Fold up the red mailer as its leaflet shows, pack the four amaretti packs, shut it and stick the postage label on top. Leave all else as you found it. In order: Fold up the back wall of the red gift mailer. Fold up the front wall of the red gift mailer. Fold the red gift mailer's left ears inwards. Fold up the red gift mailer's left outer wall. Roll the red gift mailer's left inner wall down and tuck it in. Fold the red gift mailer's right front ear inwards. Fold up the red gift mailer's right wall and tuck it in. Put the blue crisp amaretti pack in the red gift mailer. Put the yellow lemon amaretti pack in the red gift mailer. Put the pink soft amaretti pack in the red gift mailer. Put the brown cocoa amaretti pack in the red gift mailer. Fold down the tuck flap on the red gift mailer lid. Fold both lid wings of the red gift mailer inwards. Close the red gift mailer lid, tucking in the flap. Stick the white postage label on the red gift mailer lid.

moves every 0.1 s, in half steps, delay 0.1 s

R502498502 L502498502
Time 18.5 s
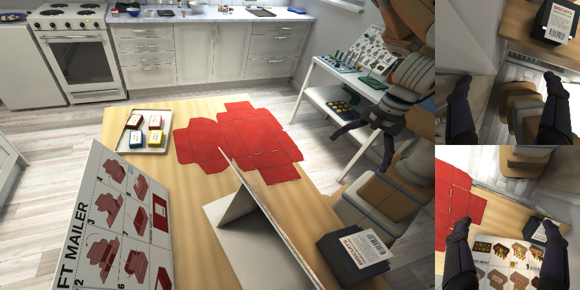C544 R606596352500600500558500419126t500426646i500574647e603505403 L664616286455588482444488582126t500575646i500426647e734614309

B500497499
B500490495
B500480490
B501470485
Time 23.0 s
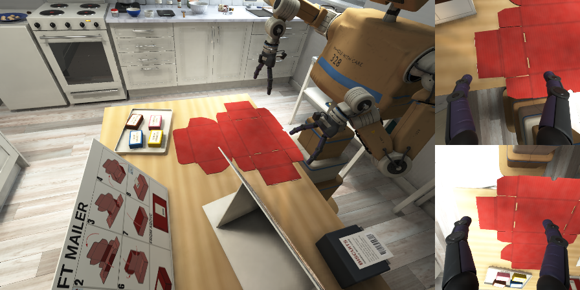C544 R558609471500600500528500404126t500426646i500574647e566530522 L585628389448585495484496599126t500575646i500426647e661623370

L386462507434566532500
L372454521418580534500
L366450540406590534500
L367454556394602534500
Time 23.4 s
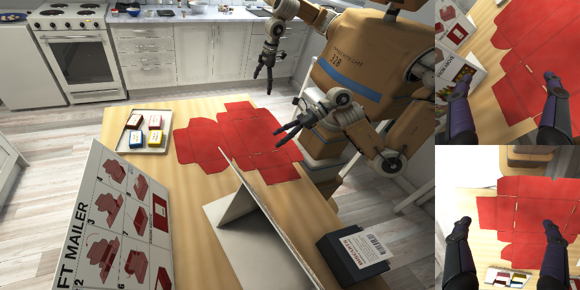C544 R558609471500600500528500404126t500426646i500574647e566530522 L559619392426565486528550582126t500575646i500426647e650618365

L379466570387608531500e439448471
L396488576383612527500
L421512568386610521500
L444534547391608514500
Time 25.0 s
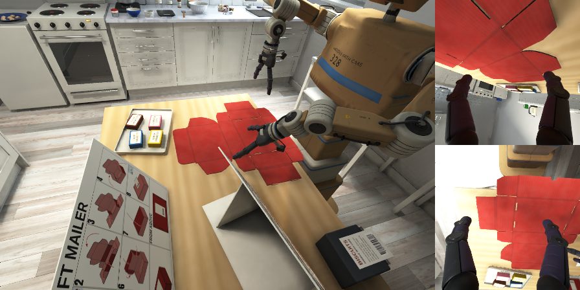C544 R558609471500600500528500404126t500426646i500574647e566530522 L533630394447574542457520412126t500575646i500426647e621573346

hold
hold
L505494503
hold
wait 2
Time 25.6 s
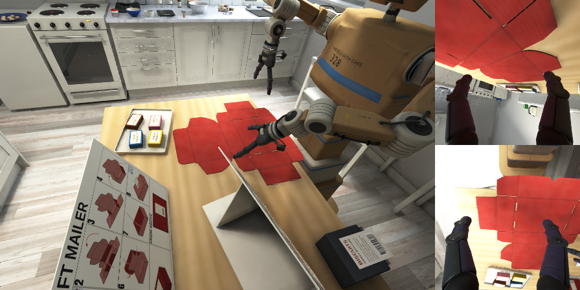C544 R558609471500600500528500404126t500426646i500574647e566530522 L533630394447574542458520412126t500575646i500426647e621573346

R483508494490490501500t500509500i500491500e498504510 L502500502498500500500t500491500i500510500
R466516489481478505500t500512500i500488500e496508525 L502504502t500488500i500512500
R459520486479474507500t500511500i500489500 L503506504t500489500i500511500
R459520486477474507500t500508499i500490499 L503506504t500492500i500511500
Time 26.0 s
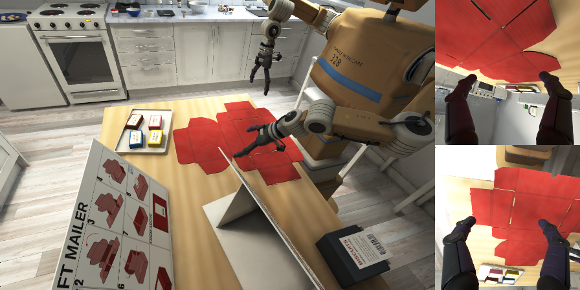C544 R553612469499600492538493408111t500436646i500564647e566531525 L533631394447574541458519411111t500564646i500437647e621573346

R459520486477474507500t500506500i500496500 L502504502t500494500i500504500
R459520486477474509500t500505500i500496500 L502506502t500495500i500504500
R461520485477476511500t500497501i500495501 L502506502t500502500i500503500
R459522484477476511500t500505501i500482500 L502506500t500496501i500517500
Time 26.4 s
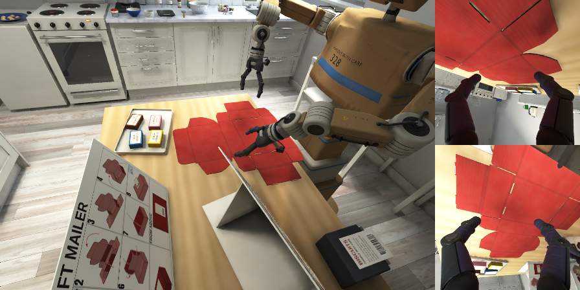C544 R544616465497597475556481419097t500443646i500557647e564536532 L533633394447574541458519412097t500557647i500443647e621574347

R459520484477476511500t500502500i500498500 L502506502t500498500i500502500
R459522484478476513500t500504500i500498500 L504508501t500494500i500506500
R459522486478476515500t500500499i500507499 L504506501t500500499i500493499
R459522484478476517500 L502506500
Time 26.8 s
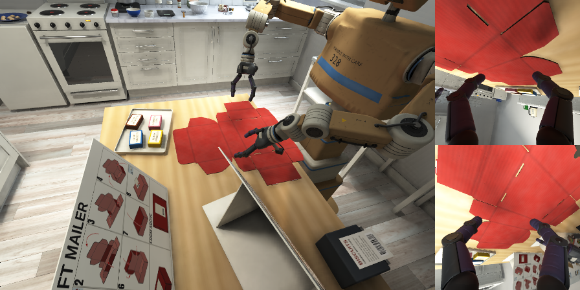C544 R534622461495591459571475434088t500445647i500550647e563543537 L533635394447574541458519411086t500553647i500451647e621575347

R461522483478478517500 L502506502
R459524486478480517500i500502500 L504506501i500498500
R459526486479480519500 L502506502
R461532485479480519500 L502506500
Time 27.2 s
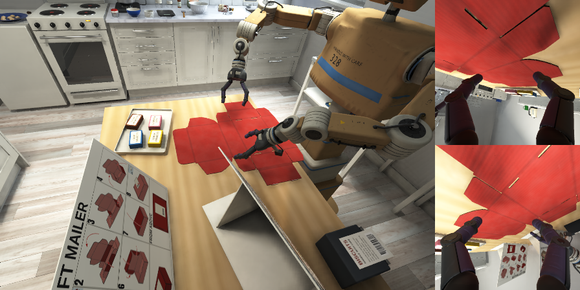C544 R525627457492583445584476451092t500445646i500554647e562551539 L533637394447574541458519411093t500555646i500446646e622576347

R468550487480484517500 L504506499
R476562489486488514500 L504506499
R489542494
R500512498496498503500
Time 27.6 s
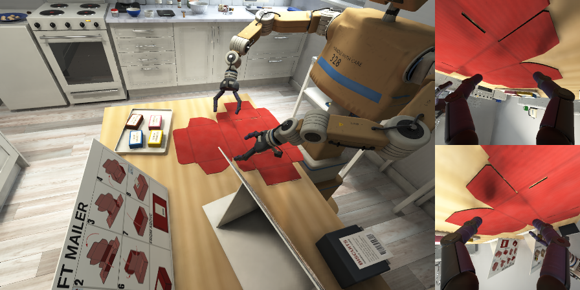C544 R518638454490575435591480464092t500445646i500554647e562562538 L533639394447574541458519411093t500555646i500446647e622577348

L502496502500502500500
hold
hold
hold
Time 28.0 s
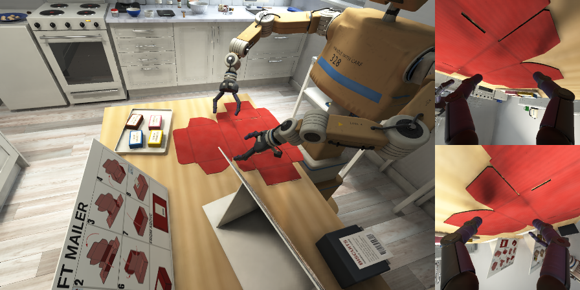C544 R518639454490574434591480465092t500445646i500554647e563563537 L533639394448574542457519412093t500555646i500446647e621577348

hold
R504494499 L504496499
hold
R504494501
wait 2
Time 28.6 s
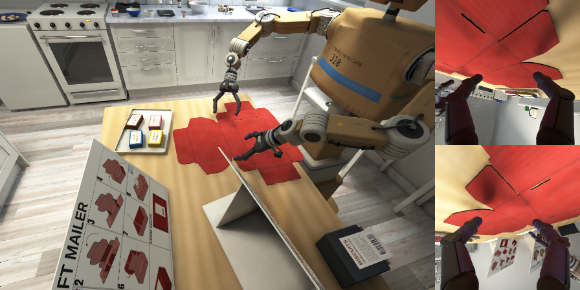C544 R518638454490574434591480465092t500445646i500554647e563563538 L533639394448574542457519412093t500555646i500446647e621577348

hold
R504520497 L504520497
R503542495 L505542495
R504540497 L503538495
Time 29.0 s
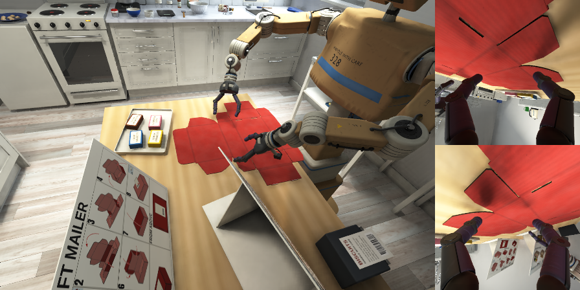C544 R518642453490574434591480465092t500445646i500554647e563564537 L533642394448575542457519412093t500555646i500446647e621578348

R504524499 L502524500
R507510495 L503512510
R514508488 L505508519
R515506480 L504508526
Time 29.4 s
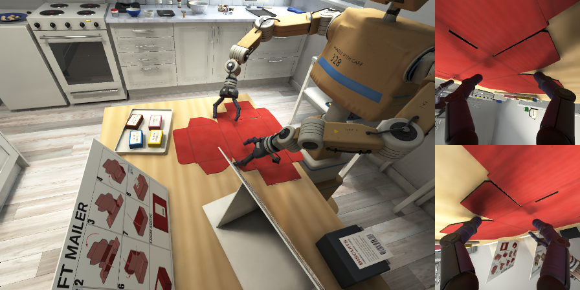C544 R519646452489574434592481464094t500444646i500554647e563568535 L533646394447574541457518412095t500557645i500446647e622580349

R519506481 L506508527t500496501
R529506494t500503501 L524506523t500494501
R541506506t500504501e503498520 L539506520
R548506513t500506501 L549506517503500495500t500492501
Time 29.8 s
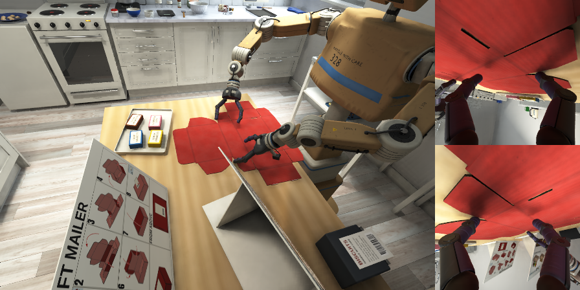C544 R522646450488574434592482464096t500441646i500554647e563568535 L535646398446574540457517411096t500558646i500446647e622582350

R551506517t500507501 L551506517
R549506517t500507501 L549506517t500494501
R547506515t500506501 L547506515
R549506515t500506501 L549506515
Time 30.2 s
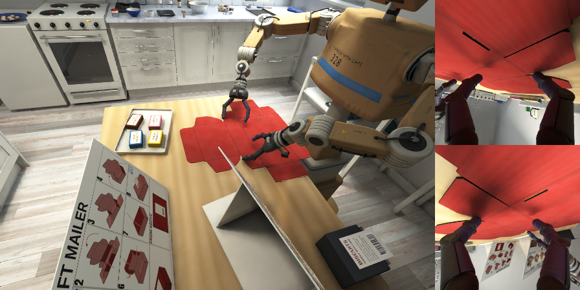C544 R531646453488574434592483464094t500444646i500554647e564567542 L544646401446574540457517411092t500554646i500446647e627584345

R546506513 L547506515
R532506509 L532506511
R517506504t500505500
hold
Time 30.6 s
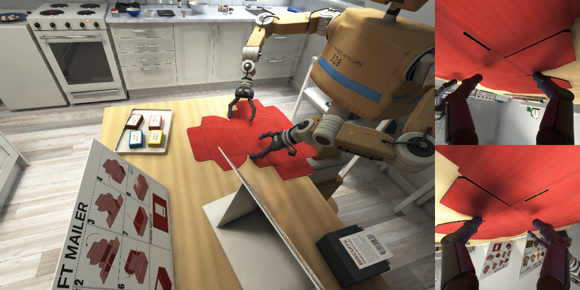C544 R537646455488574434592483464092t500445646i500554647e565568547 L551646403446574540457517411091t500554646i500446647e632585342

Lt500497500
R510506502 L508508503t500498500
R517506504 L515508506
R523506507 L521506507
R521506505 L519506505t500498501
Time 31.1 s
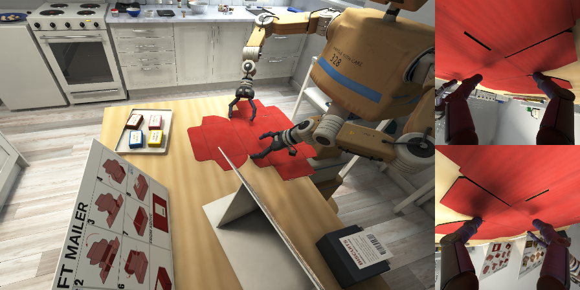C544 R538646455489574434592482465092t500446646i500554647e565568547 L552646404447574540457517411092t500554646i500446647e632585342

hold
L508506503
hold
R507500503t500497501i500506500 L508502503
R498474512500500498500t500483501i500518500 L516476512502500500500e497486494
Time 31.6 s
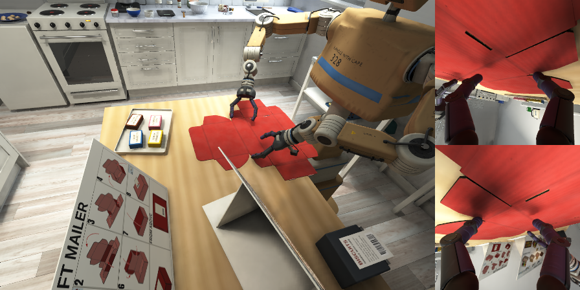C544 R539646455489574434592482464092t500446646i500554647e566568548 L553646404447574541457518411093t500555646i500446647e633586341

R483448523498498502500t500479500i500517500 L526450524501500504500
R461450538493496507500i500512499 L539454545496502511500t500500499
R443472555492494511500 L552476563492504517500t500502499
R434488562492492513500e510494525 L557492570493504519500
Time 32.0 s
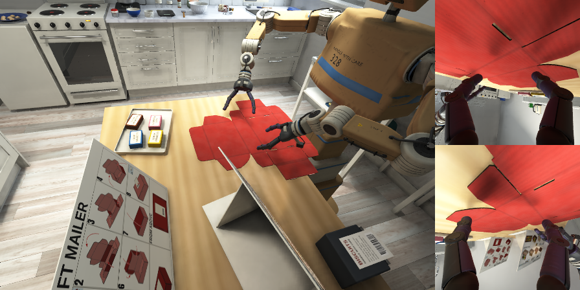C544 R533638462487572432593485467126t500425646i500573646e567564554 L559639411443572539455513412090t500553646i500446647e633583340

R434494560492492513500i500501500 L557498570493502521500
R434498560492494515500t500501500 L559502570491502522500
R436500560492494515500 L558502566491502522500
R447498550494496513500 L549500557494502517500
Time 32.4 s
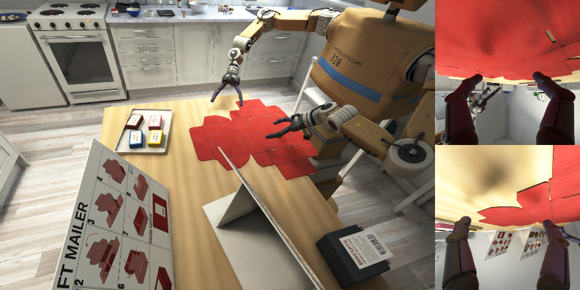C544 R518637475484566427596493473126t500425646i500574646e569563559 L571639427433565536452500412092t500554646i500446647e636592344

R457496539496496511500 L539500547496502515500e531558532
R463498534495498509500 L534500541496502515500e538564539
R473498524497498507500 L528500526496500511500e532554540
R488498512 L516500510
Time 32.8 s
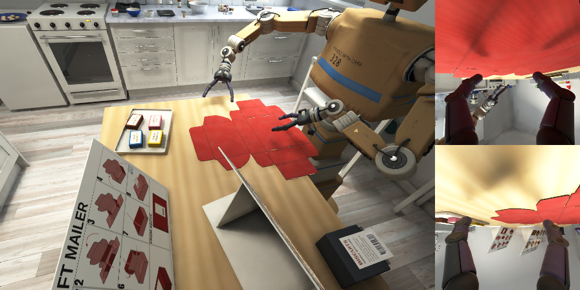C544 R508637484482562424597499476126t500426646i500574646e569566559 L579639437428560535451492413092t500554646i500446647e642605351

hold
R502496498
hold
L502498500
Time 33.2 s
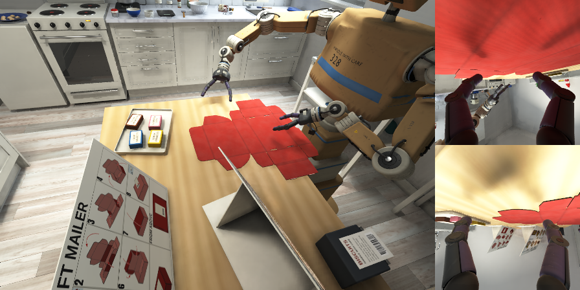C544 R507637485482562423597500476126t500426646i500574646e569566558 L580639437427559534452491413092t500554646i500446647e644609354

L502502500
L504522501500498500500
R502496498500498500500 L507544505502498500500
L509540505501498508500
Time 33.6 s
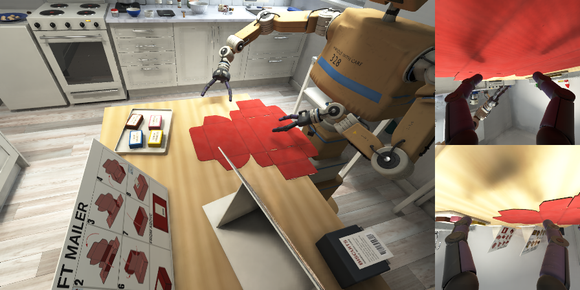C544 R507637485482562423597500477126t500426646i500574646e569566558 L580643438427559534452491413092t500554646i500446647e645610355

R502496498 L508526503496500515500
L508512501493500523500
L508506501492500529500
L510504499489498532500
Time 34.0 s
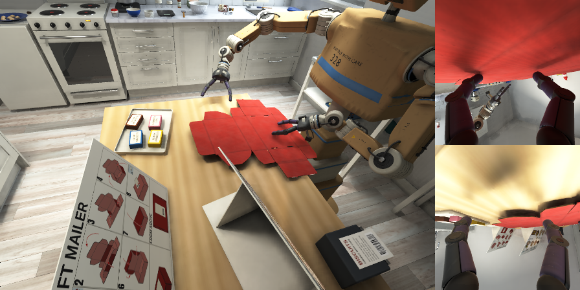C544 R507637484482562423597500477126t500426646i500574646e569566558 L581648439420550533454483413091t500554646i500446647e649615359

L510502499489498532500i500499500
L508504499489498532500
L506504499489500532500
L508504501489500532500e511512523
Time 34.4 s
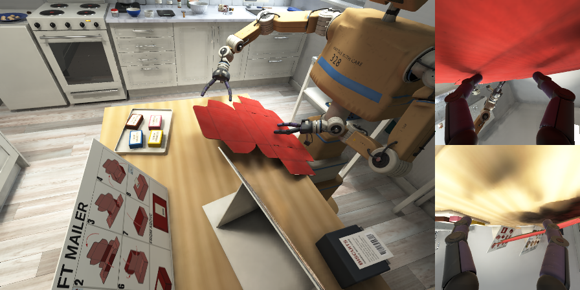C544 R507637484482562423597500477126t500426646i500574646e569566558 L582648439410533529460467414092t500554646i500446647e655620365

R503498495 L508504501491498532500
R511504476492500503500 L504502499493498521500
R517512453486500504500
R522516440484500504500 L502498500
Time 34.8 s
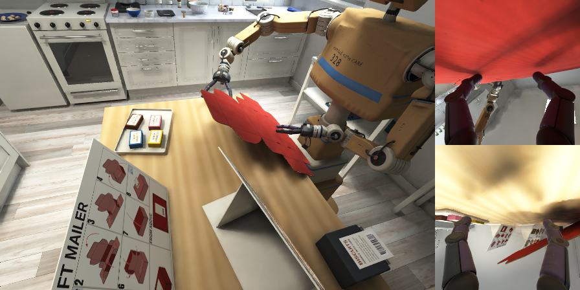C544 R508638481482559421597500477126t500426646i500574646e569567557 L583649439406518527467456416093t500554646i500445646e658622369

R521512438484500504500
R523512438484500504500
R523510438486500504500
R521508438488500504500
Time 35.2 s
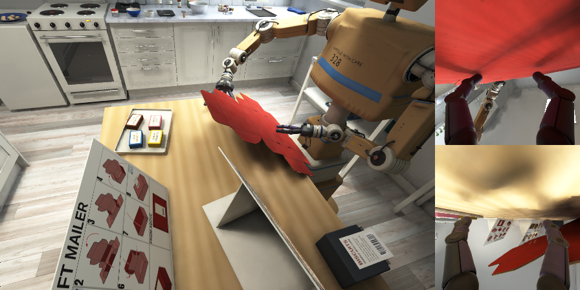C544 R512642467481549415597500478126t500426646i500574646e569575553 L583649439406518527467456416092t500554646i500445646e658622370

R522506440490500501500 L500498498500500500500
R515504461 L498498498504502489500
L495498497511502476500
L495496497514502470500
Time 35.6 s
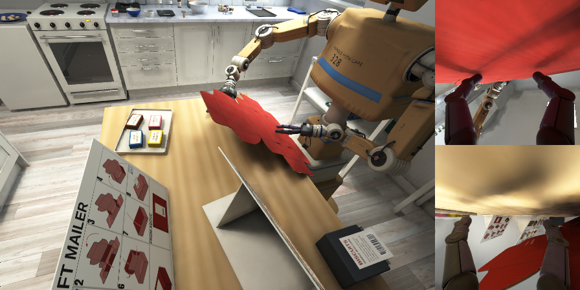C544 R515643457480544412598500478126t500426646i500574646e569581548 L582649439407523529464460416092t500554646i500445646e658622368

L495496497515502467500i500501500
L496494499513502468500
L498494498511502468500
L498496498513502468500i500500501e462466463
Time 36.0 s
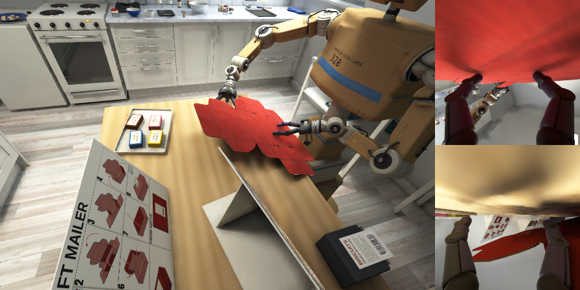C544 R515643458480544412597500478126t500426646i500574647e569581548 L581648439415541533456479413092t500555646i500446646e654618362

L497500496518502469500i500499500
R504494497500500500500 L497506496522502470500
Ri500503499 L497514496524502472500t500499501
L499520496526502470500
